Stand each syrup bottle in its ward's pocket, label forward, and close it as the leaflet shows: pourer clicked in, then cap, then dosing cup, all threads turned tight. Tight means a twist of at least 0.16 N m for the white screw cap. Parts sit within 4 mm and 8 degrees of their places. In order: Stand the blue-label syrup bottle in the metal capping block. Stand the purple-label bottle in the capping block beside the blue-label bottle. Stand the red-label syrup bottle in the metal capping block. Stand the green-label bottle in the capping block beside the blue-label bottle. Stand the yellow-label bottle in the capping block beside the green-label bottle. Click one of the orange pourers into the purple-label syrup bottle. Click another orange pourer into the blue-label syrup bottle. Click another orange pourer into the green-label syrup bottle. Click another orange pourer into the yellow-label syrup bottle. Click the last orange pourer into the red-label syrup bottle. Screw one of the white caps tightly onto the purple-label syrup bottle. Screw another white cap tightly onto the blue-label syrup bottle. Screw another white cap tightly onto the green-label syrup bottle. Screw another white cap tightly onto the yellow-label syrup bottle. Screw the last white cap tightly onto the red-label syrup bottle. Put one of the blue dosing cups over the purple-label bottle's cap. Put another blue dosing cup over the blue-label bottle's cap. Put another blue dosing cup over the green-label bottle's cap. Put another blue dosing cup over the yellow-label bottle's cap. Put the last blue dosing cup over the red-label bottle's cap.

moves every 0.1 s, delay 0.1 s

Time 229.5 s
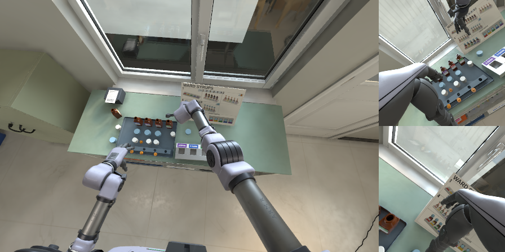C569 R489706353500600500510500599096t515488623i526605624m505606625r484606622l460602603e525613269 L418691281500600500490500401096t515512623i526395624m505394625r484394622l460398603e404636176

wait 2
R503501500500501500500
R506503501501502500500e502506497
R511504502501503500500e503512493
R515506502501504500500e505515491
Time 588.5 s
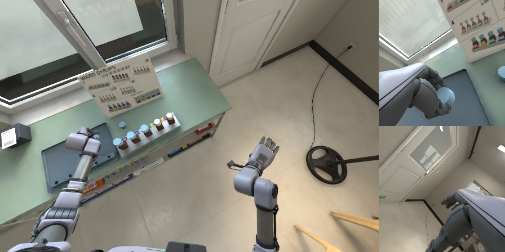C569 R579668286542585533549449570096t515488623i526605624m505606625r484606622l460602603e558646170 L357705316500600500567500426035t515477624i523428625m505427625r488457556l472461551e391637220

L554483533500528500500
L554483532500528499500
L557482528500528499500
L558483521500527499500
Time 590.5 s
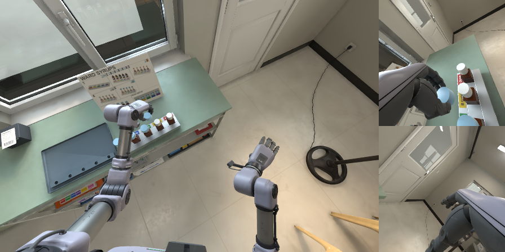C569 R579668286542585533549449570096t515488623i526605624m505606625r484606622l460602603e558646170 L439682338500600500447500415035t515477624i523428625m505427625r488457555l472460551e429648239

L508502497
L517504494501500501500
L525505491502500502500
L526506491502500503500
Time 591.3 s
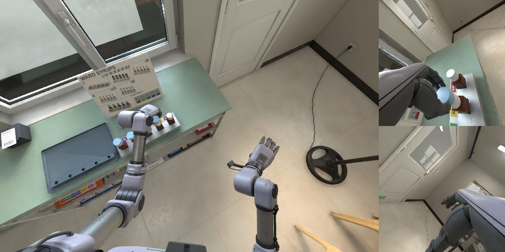C569 R579668286542585533549449570096t515488623i526605624m505606625r484606622l460602603e557646170 L451687334496600503447501415035t514477624i523428625m505427625r488457555l472460551e442650234

L500507500
hold
hold
hold
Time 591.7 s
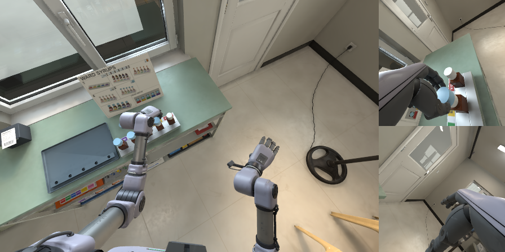C569 R579668286542585533549449570096t515488623i526605624m505606625r484606622l460602603e558646170 L451690334496600503447500415035t514477624i523428625m505427625r488457555l472460551e443650234

L500504500
L500509500t502488497m500508497
L500510500
L500508501
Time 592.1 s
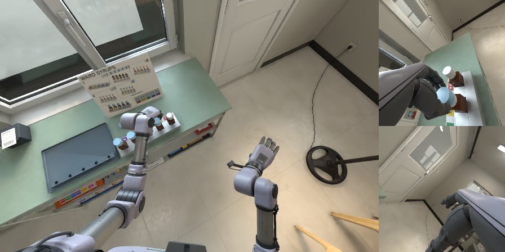C569 R579668286542585533549449570096t515488623i526605624m505606625r484606622l460602603e558646170 L451692334496600503447500415035t515477624i523428625m505427625r488457555l472460551e443650233

L500506501
L500504500
hold
hold
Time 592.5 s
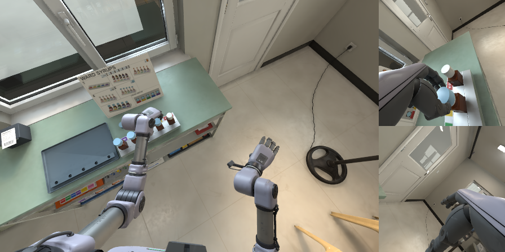C569 R579668286542585533549449570096t515488623i526605624m505606625r484606622l460602603e558646170 L451694334496600503447500415037t515479624i523428625m505427625r488457555l472460551e443650233

Lt501493499i500502500m500503499
Lt500499500i500501500m500501500
L500500499t500501500i500499500m500499500
hold
Lt500501500i500499500m500499500
L500500500i500499500m500499500
Lt500505500i500495500m500495500r500500501
Lt500507500i501493500m500493500r500502505l500501504
Lr500501505l501502505
L500496500t500501500i500498500m500499500r500501505l501502506
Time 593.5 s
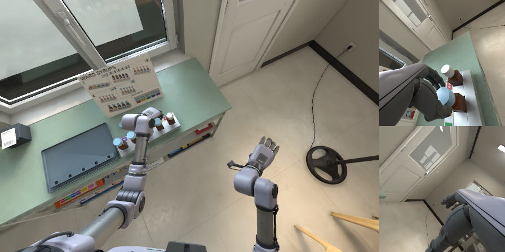C569 R579668286542585533549449570096t515488623i526605624m505606625r484606622l460602603e558646170 L451694334496600503447500415047t515484624i523423625m505422625r488457557l472460552e443650233

L500487500t500502500i500497500m500498500r500501505l500501505
L494478501500499500500r500501505
L483472502500498500500r500501504
L467478503500496499500l500500501
